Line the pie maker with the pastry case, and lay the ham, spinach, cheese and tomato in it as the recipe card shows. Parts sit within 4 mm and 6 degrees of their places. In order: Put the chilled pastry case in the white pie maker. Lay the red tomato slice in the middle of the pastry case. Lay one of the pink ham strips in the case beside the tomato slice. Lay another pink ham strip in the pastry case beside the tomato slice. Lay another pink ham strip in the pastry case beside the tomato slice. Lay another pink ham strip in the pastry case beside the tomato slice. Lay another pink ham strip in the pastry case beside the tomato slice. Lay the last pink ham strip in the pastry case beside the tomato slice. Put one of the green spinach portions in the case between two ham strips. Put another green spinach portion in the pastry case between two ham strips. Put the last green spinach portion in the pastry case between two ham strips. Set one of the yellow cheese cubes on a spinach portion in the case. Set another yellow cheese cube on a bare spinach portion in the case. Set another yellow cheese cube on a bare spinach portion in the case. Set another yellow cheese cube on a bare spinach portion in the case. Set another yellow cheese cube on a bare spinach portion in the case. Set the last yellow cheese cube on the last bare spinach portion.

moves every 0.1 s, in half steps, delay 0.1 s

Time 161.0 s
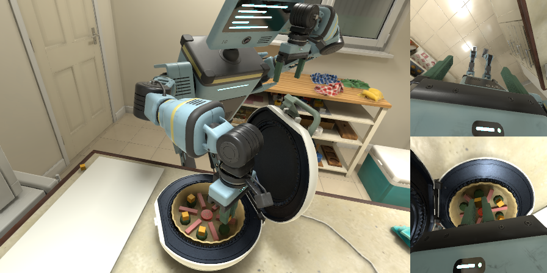C533 R523618339500600500433500426015e470569395 L585568462500600499415500447110e639538512

R499536501
R497538500
R499528499
R500520500
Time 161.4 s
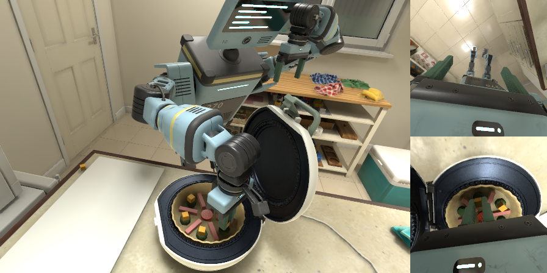C533 R523625339500600500432500427015e469571394 L585568462500600499415500447110e639538512

R500512500
R500504500
hold
hold
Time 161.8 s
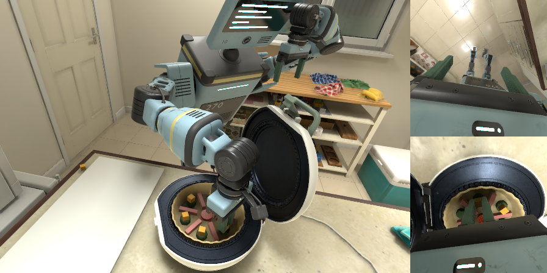C533 R523627339500600500432500427015e469572394 L585568463500600499415500447110e639538512

hold
R500500500500500500511
hold
hold
hold
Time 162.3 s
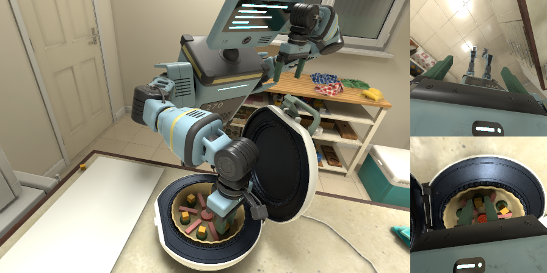C533 R523627339500600500432500427026e468572394 L585568463500600499415500447110e639538512

R500490500
R500472500
R486462509e483488503
R458468523e446490506
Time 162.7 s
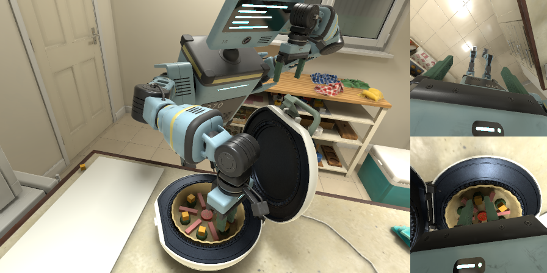C533 R523623339500600499432500427026e469571394 L585568462500600499415500447110e639538512

R430480538500502500500e411492514
R411492548501504501500e396500521
R406498550501506501500
R404500552501506499500
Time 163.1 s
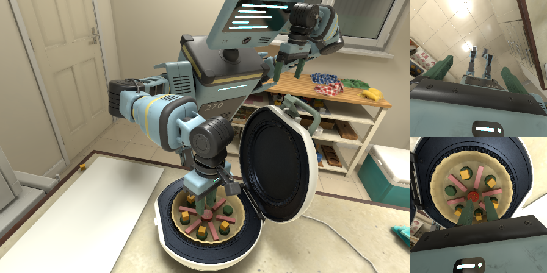C533 R507619347500600500431499428026e452570397 L585568463500600499415500447110e639538512

R404500552501506499504
R403500551501508501500
R403500551501508501500
R404500552500506500500
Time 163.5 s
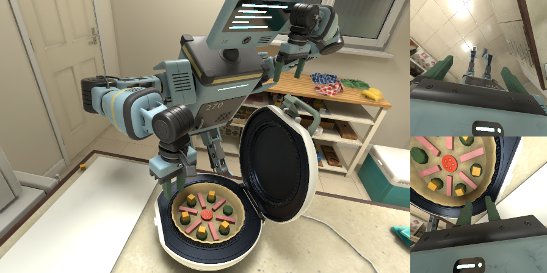C533 R486619359500600499427500432030e430572406 L585568463500600499415500447110e639538512

R404502552501506501500
R404502552501508501500
R404500552501508501500
R404500552503508500500
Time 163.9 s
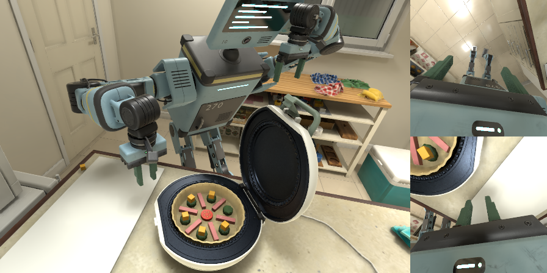C533 R466620370500600499423500436030e412580419 L585568463500600499415500447110e639538512

R404500549500506500500
R404500549500506500500e454548570
R404500552501508501500e461548574
R403502553501508501500e468538572
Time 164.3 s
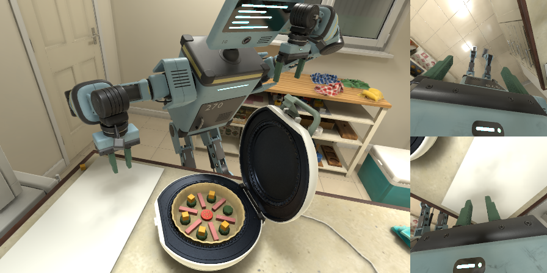C533 R445619381501600499420500440030e400592434 L585568462500600499415500447110e639538512

R406506550501506501500e467522582
R406508550501506501500e471510584
R406512550500508500500e475502588
R406520550500506500500e477488598
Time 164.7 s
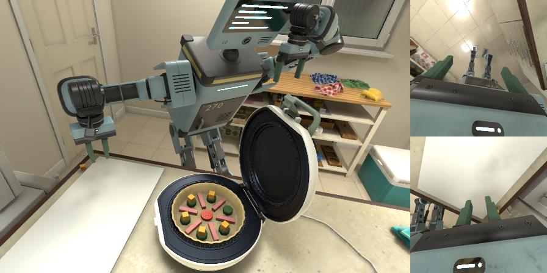C533 R424621392500600500417500444030e393598452 L585568463500600499415500447110e639539512

R410530546501504501500e483486595
R420542542501504501500e492500579
R441550532
R466550517
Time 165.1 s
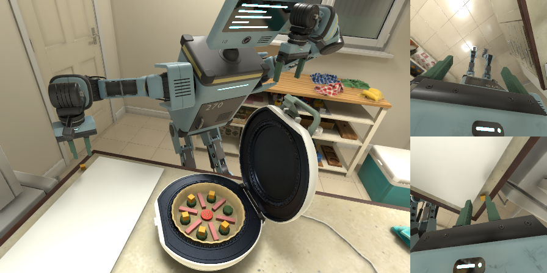C533 R406628402500600500415500447030e390597471 L585568463500600499415500447110e639538512

R485538507
hold
hold
hold
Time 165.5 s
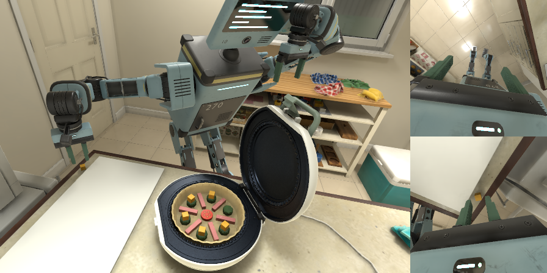C533 R403634403500600500415500447030e390599477 L585568463500600499415500447110e639538512

hold
R501518501
R500532503
R500532503
R500524500
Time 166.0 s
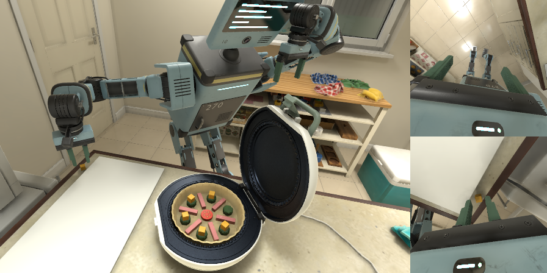C533 R403638404500600500415500447030e390600477 L585568463500600499415500447110e639538512

R500514500
R500506500
R500502500
hold
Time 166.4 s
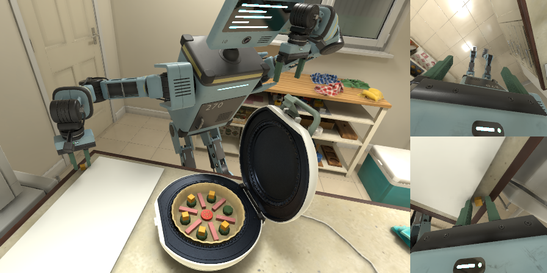C533 R403641404500600500415500447030e390601478 L585568463500600499415500447110e639538512

R500500500500500500484
hold
hold
R500500500500500500497
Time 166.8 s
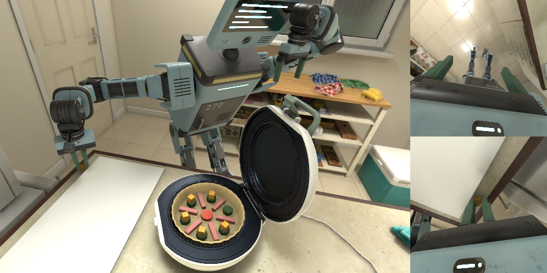C533 R403641404500600500415500447016e390601478 L585568463500600499415500447110e639538512

R500496500
R503474500
R510446496500500500496
R531428488500502500509
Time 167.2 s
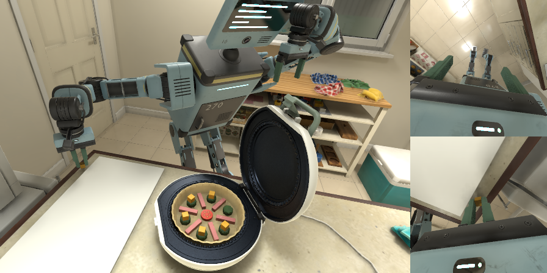C533 R404638404500600500415500447015e390600478 L585568463500600499415500447110e639538512

R555424478
R576434468500504500500
R590450462500504500500
R597466461500506500500
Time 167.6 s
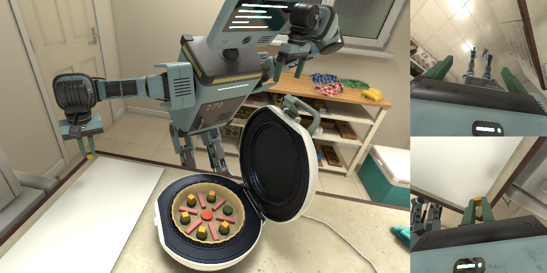C533 R416623398500600500414500449015e390597467 L585568463500600499415500447110e639538512

R601476459500506500500
R603484458501508499500
R603490458500508497500
R603494458499508499500
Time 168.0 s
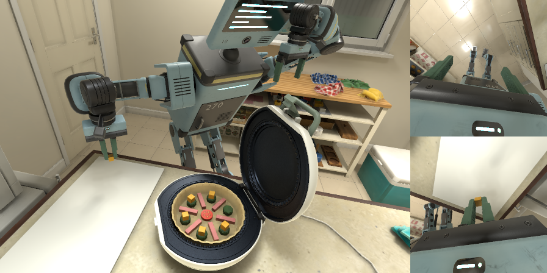C533 R441618388500600500411500454015e396591443 L585568463500600499415500447110e639538512

R604496456500506500500
R606498458500506500500
R604500459499508499500
R603500458499508499500
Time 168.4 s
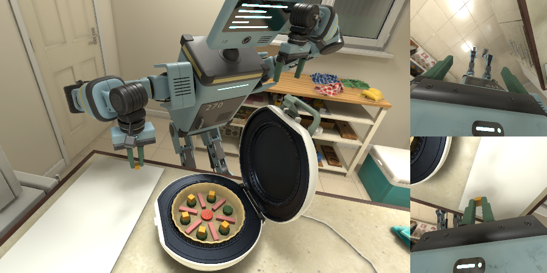C533 R461617380499600500409499458015e403587429 L585568462500600499415500447110e639538512

R603500458500506497500
R603500458500506500500
R603500458500508500500
R604500456499508499500
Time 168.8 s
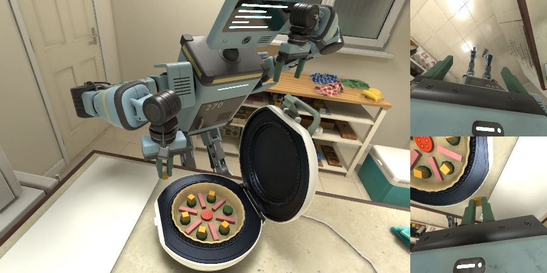C533 R483617371499600500407500463015e418581413 L585568463500600499415500447110e639538512

R603500458499506499500e589462450
R603500458499506499500e591466455
R603498458499506499500e594474461
R600498458499506499500e600486464
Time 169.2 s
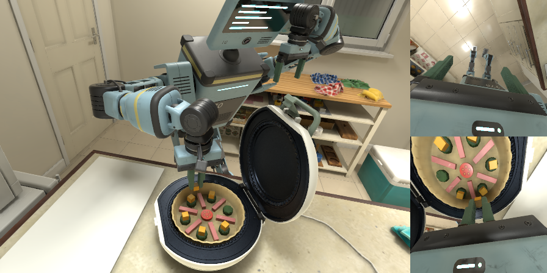C533 R506617362500600500405500468015e437574401 L585568463500600499415500447110e639539512

R594500461
R576502468
R554500477500500500500
R525500488
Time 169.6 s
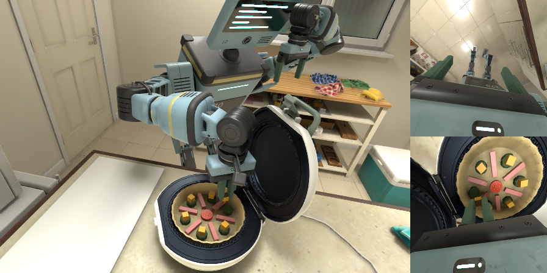C533 R524617354500600500404500470015e458571395 L585568462500600499415500447110e639538512

hold
hold
hold
R500518500
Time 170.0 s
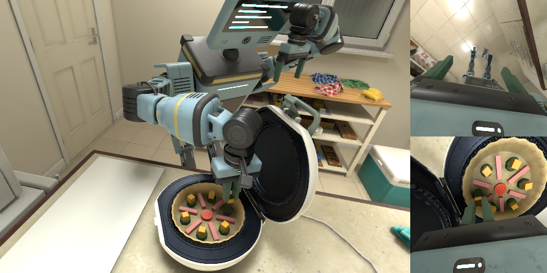C533 R526617354500600500404500471015e462571395 L585568463500600499415500447110e639538512

R500534503
R499538501
R500528500
R500518500
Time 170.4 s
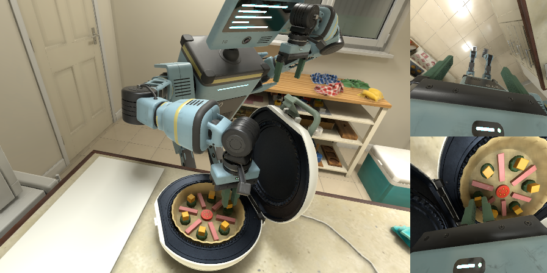C533 R526624354500600500404500470015e461572395 L585568462500600499415500447110e639538512

R500510500
R500506500
hold
hold
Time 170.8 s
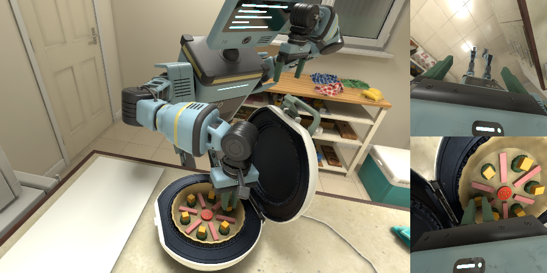C533 R526626354500600500404500471015e461573394 L585568463500600499415500447110e639538512

hold
R500500500500500500511
hold
hold
hold
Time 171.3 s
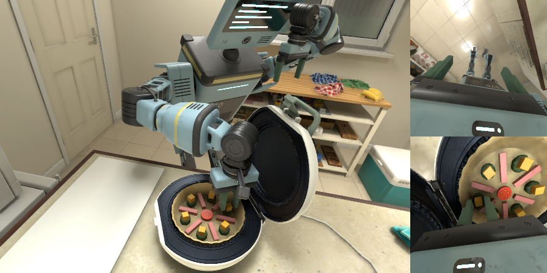C533 R526626354500600500404500471026e461573394 L585568463500600499415500447110e639538512

R497484500e496500501
R493456499e499492501
R477432500
R455418500
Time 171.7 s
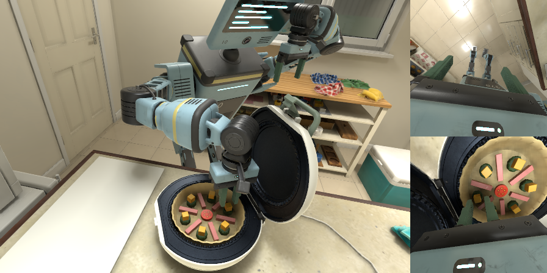C533 R525620354500600500404500471026e461573395 L585568462500600499415500447110e639538512

R429420501
R414430499
R407442498500498500540
R405450500500498500540e437478528
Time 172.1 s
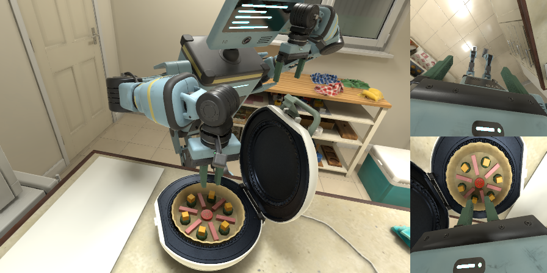C533 R509603354500600500404500470026e451566398 L585568463500600499415500447110e639538512

R417460499499500501540e449476526
R435470498499502501540e461482523
R459482499501500501530e476490516
R483490500
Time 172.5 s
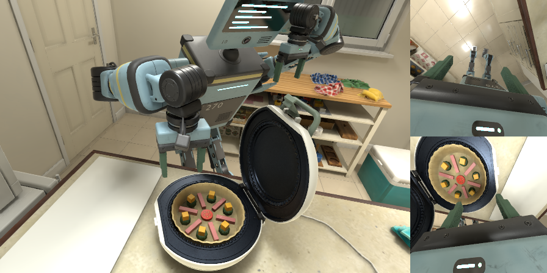C533 R493595353500600499404500470082e439562404 L585568463500600499415500447110e639538512

R497500500
hold
hold
hold
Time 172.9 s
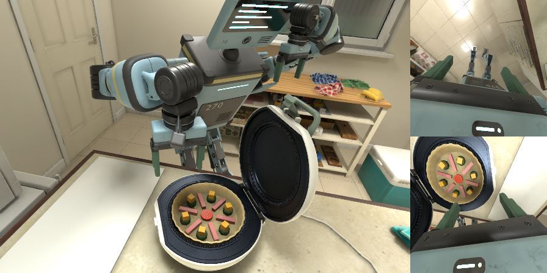C533 R492595353500600500405500470090e438562404 L585568463500600499415500447110e639538512

hold
hold
hold
hold
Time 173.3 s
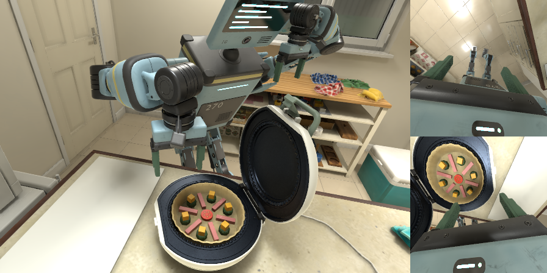C533 R492595353500600500405500470090e438562404 L585568463500600499415500447110e639538512

hold
hold
hold
hold
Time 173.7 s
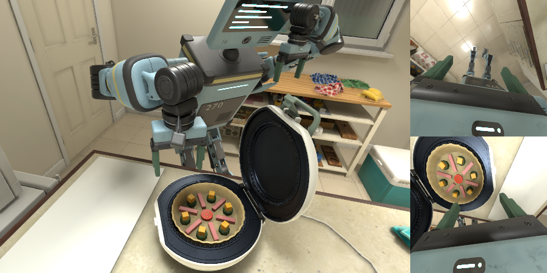C533 R492595353500600500405500470090e439562404 L585568463500600499415500447110e639538512

done
